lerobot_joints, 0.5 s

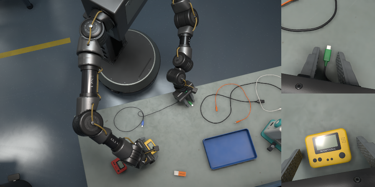R joints 91 64 -123 72 -44 30 -142, 519 -536 22, 16 39 -91, 92 -39 0, 104. L joints 50 -18 -72 60 -21 -69 -99, 583 -212 16, 63 -18 -75, -28 -96 0, 32. Torso joints 743. Camera 495 -575 1436, -12 18 -98, 86 52 0
{"right_j1.pos": 91.4, "right_j2.pos": 64.5, "right_j3.pos": -123.2, "right_j4.pos": 71.9, "right_j5.pos": -44.4, "right_j6.pos": 30.5, "right_j7.pos": -141.6, "right_grip.pos": 94, "left_j1.pos": 50.4, "left_j2.pos": -18.0, "left_j3.pos": -71.5, "left_j4.pos": 60.3, "left_j5.pos": -21.4, "left_j6.pos": -69.1, "left_j7.pos": -98.9, "left_grip.pos": 29, "t1.pos": 743.2}

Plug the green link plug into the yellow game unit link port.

{"right_j1.pos": 90.6, "right_j2.pos": 64.2, "right_j3.pos": -123.1, "right_j4.pos": 71.4, "right_j5.pos": -43.7, "right_j6.pos": 30.5, "right_j7.pos": -141.6, "right_grip.pos": 58, "left_j1.pos": 50.4, "left_j2.pos": -18.1, "left_j3.pos": -72.0, "left_j4.pos": 59.6, "left_j5.pos": -21.1, "left_j6.pos": -68.8, "left_j7.pos": -98.9, "left_grip.pos": 0, "t1.pos": 743.0}
